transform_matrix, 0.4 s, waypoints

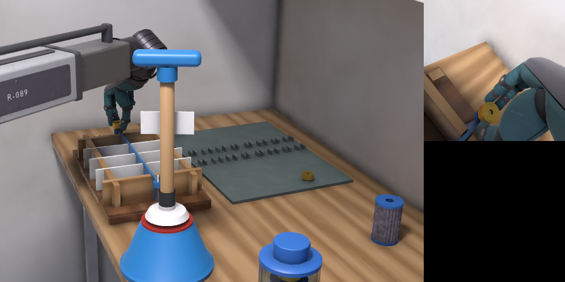R 489 464 91, 1 -1 -100, -35 94 -1, 25, tips 15 27 122, 24 67 123, 6 66 123, -9 31 78, -18 32 70. Base. Camera 180 -1125 683, 30 88 -37, 95 -32 2
matrix: -0.938 -0.347 0.011 0.489 -0.347 0.938 -0.010 0.464 -0.007 -0.013 -1.000 0.091; gripper: 0.025; thumb: 0.015 0.027 0.122; index: 0.024 0.067 0.123; middle: 0.006 0.066 0.123; ring: -0.009 0.031 0.078; little: -0.018 0.032 0.070
base: 0.000 0.000 0.000

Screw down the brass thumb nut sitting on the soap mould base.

matrix: -0.925 -0.379 -0.002 0.489 -0.379 0.925 -0.011 0.464 0.006 -0.009 -1.000 0.091; gripper: 0.022; thumb: 0.015 0.026 0.122; index: 0.024 0.062 0.123; middle: 0.006 0.063 0.123; little: -0.018 0.033 0.071
